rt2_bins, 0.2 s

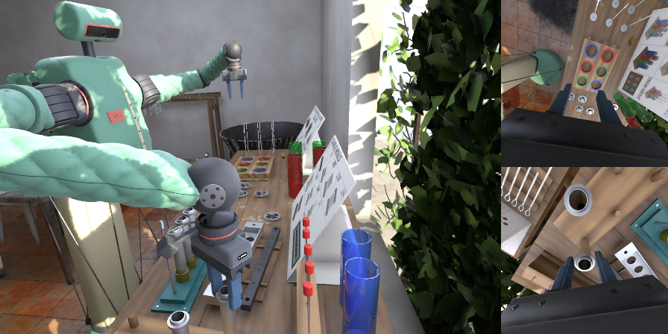R 760 -574 131, 0 0 -100, -86 50 0, 39. L 464 432 373, 0 0 -100, 99 17 0, 46. Camera 946 -962 510, -28 90 -32, 96 27 -7

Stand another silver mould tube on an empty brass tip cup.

0 128 128 128 128 128 128 202 128 128 128 128 128 128 147
